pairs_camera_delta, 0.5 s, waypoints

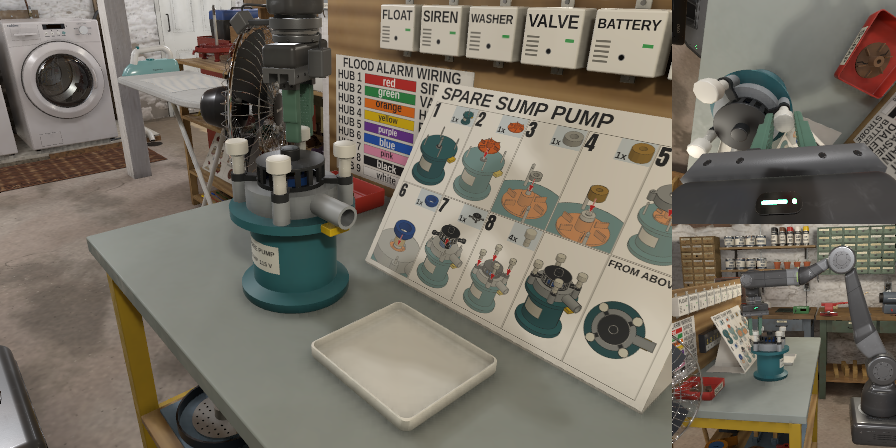R -52 -134 751, 1 91 41, 37 -38 85, 28. Base. Camera 396, -1 -91 -41

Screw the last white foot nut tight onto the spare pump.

position x=+0 y=+0 z=+0 rotation rx=+0.4 ry=+57.6 rz=+25.8 grip=-10 | base forward=+0 left=+0 turn_left=+0.0
